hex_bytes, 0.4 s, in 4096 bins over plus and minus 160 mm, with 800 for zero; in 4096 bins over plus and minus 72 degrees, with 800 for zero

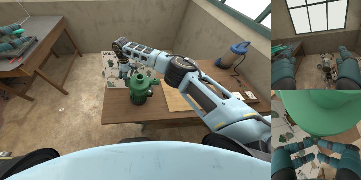R -51 482 408, 9 99 -8, -48 -3 -88, 9, tips 19 -12 109, 19 13 109, -19 10 109, -19 -10 108. L -455 148 320, -12 7 99, 98 14 11, 112, tips 19 66 131, 19 -66 131, -19 -66 131, -19 66 131. Base. Camera 675, 0 84 53, 100 0 0

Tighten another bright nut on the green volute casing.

80781580480580275EFE98008267E28007CD7D68007CB7DD8008317DC800800800800800800000800800800800800800800800800800800800800800800
